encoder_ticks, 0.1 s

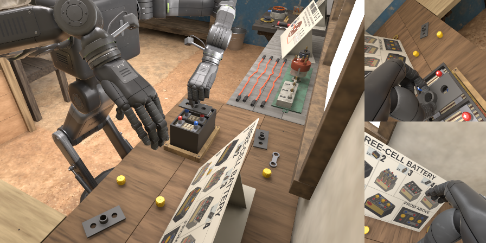R joints 122 65 -103 112 -99 74 -131, 471 -290 339, 0 0 -100, 100 0 0, 96, tips 15 -12 123, 21 106 124, 4 106 125, -13 107 122, -28 104 102. L joints 89 46 -95 114 101 -50 -24, 380 68 173, 0 0 -100, -7 100 0, 9, tips 16 -30 124, 16 -63 125, 7 -45 63, -10 -43 56, -22 -42 51. Torso joints 344. Base. Camera 780 -587 671, -46 65 -61, 81 58 2
3435,2783,871,3325,916,2889,561,96,15,-12,123,21,106,124,4,106,125,-13,107,122,-28,104,102,3062,2572,969,3342,3194,1475,1776,9,16,-30,124,16,-63,125,7,-45,63,-10,-43,56,-22,-42,51,344,0,0,2048

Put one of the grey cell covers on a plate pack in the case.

3436,2783,871,3324,916,2889,560,96,15,-12,123,21,106,124,4,106,125,-13,107,122,-28,104,102,3054,2566,954,3347,3165,1495,1802,0,17,-46,120,18,-47,120,6,-45,63,-11,-42,56,-22,-42,51,344,0,0,2048
